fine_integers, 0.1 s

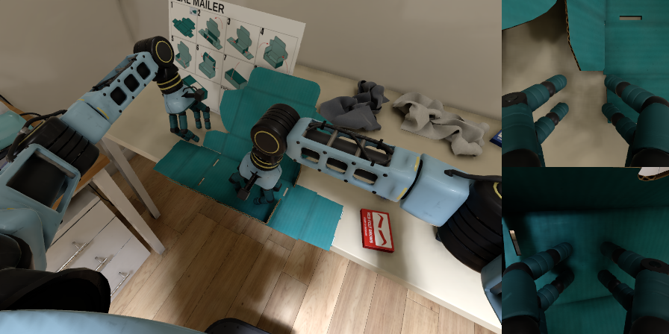R 426 133 801, 3 19 -98, 13 97 19, 29, tips 18 -21 130, 19 24 131, -19 23 131, -19 -21 130. L 555 349 809, -5 -34 -94, -99 14 0, 40, tips 19 28 131, 19 -28 131, -19 -28 131, -19 28 131. Base. Head 20 52. Camera 122 26 1304, 58 21 -79, 34 -94 0
42606,13259,80064,2078,31067,3029,2860,1842,-2121,12992,1857,2358,13091,-1857,2253,13073,-1857,-2112,12991,55494,34898,80919,18779,-21551,3305,3951,1860,2794,13113,1857,-2777,13085,-1857,-2809,13129,-1857,2790,13120,0,0,0,3507,9071

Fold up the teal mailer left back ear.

42558,13415,79149,2096,31043,3264,3346,1940,-2582,13173,1857,2324,13083,-1857,2263,13068,-1857,-2629,13187,54579,32416,80834,18766,-21538,3307,3985,1860,2780,13159,1857,-2789,13153,-1857,-2768,13147,-1857,2825,13126,6,5,-3,3507,9071
